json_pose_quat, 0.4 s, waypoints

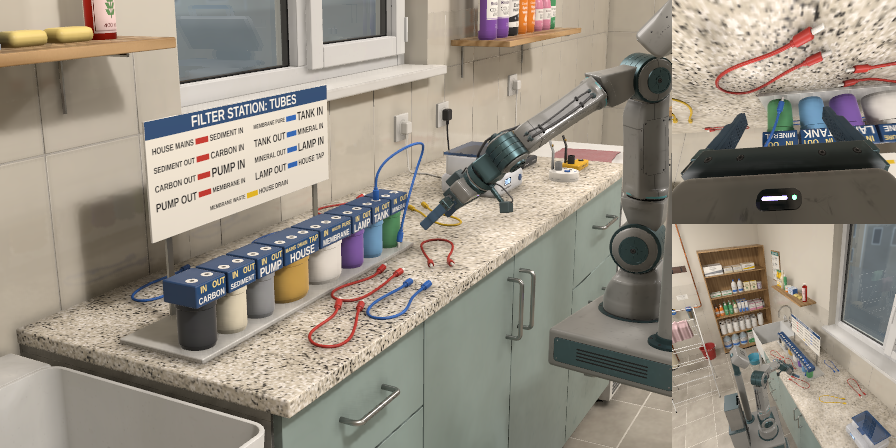R 398 320 1000, 69 11 -71, -15 99 0, 110. Base. Camera -689 1969 1523, 62 -74 -26, -77 -64 -2
{"arm": {"position": [0.398, 0.320, 1.000], "rotation": [0.377, -0.072, 0.923, 0.028], "gripper": 0.110}, "base": [0.000, 0.000, 0.000]}

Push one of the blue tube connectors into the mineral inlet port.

{"arm": {"position": [0.436, 0.314, 0.958], "rotation": [0.323, -0.042, 0.938, 0.118], "gripper": 0.070}}
